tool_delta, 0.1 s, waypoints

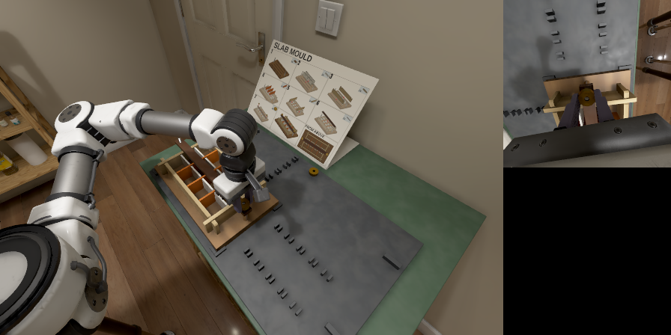R -41 488 322, 0 100 0, -71 0 -71, 27. Base. Camera 596, -3 74 67, 100 4 0

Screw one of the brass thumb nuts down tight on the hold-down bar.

R501501499500501579488 B500500500
